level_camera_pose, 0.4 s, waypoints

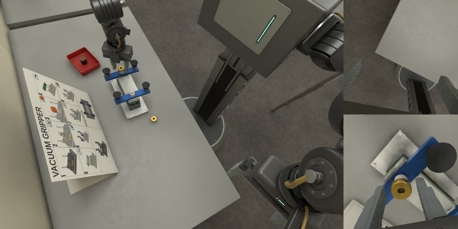R -145 689 559, 0 100 0, 99 0 -13, 44. L 225 406 23, 0 100 0, -68 0 73, 110. Base. Camera 840, 11 89 44, 99 -12 0
R464672390500600500599500487044 L556602256500600500432500573110 B500500500

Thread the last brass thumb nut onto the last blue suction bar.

R465662378500600500598500521044
